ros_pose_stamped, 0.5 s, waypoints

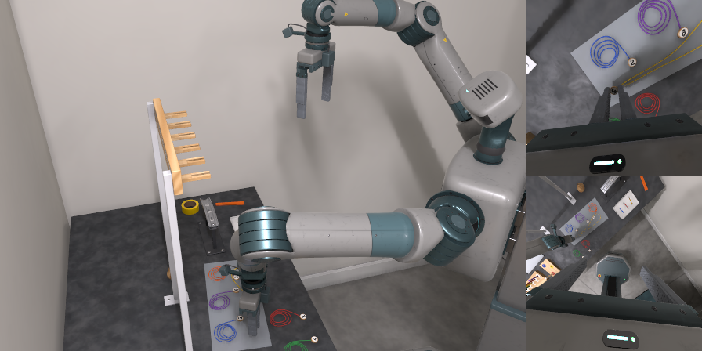R 520 56 601, 0 0 -100, 0 -100 0, 128. L 491 402 38, 0 0 -100, 36 -93 0, 19. Camera -90 1198 1177, 48 -70 -53, -83 -56 0
right_pose: {position: {x: 0.5195, y: 0.0564, z: 0.6013}, orientation: {x: 1.000, y: 0.000, z: -0.001, w: 0.001}}
right_gripper: {position: 0.1280}
left_pose: {position: {x: 0.4913, y: 0.4021, z: 0.0385}, orientation: {x: -0.983, y: -0.181, z: 0.000, w: 0.001}}
left_gripper: {position: 0.0187}

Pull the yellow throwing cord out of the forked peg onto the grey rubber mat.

right_pose: {position: {x: 0.5194, y: 0.0563, z: 0.6014}, orientation: {x: 1.000, y: 0.000, z: 0.000, w: 0.000}}
left_pose: {position: {x: 0.4872, y: 0.4071, z: 0.0251}, orientation: {x: -0.983, y: -0.181, z: 0.001, w: 0.001}}
left_gripper: {position: 0.0112}
